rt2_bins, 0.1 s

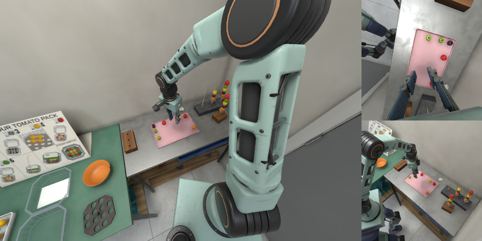R 417 243 168, 8 -4 -100, 46 89 0, 36. Camera -6 145 716, 60 8 -79, 14 -99 0

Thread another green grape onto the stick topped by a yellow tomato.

0 122 140 121 127 128 122 188
